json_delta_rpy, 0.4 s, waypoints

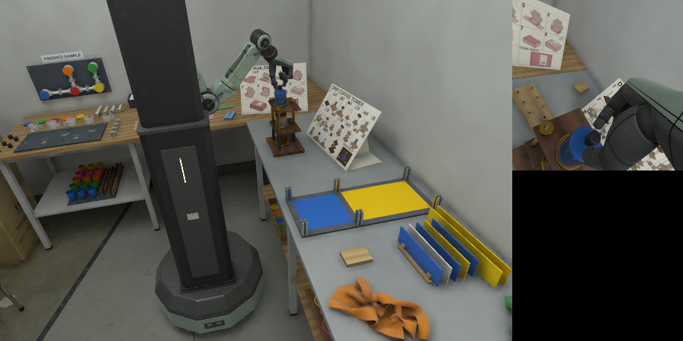R 211 -485 339, 0 0 -100, 51 -86 0, 18, tips 19 30 148, 20 83 150, 8 52 88, -13 48 79. Base. Camera -1328 -131 885, 83 -11 -54, -18 -98 -7

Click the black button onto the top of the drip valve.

{"arm": {"position": {"x": -5.6, "y": 9.5, "z": 21.9}, "grip": 0.25, "thumb": {"thumb_x": 0.0, "thumb_y": -7.7, "thumb_z": 0.0}, "index": {"index_x": -1.1, "index_y": 7.2, "index_z": 0.0}, "middle": {"middle_x": -0.2, "middle_y": 0.2, "middle_z": 1.6}, "ring": {"ring_x": 0.0, "ring_y": 0.1, "ring_z": 0.9}}, "base": {"forward": 0.1, "left": 0.0, "turn_left": 0.0}}
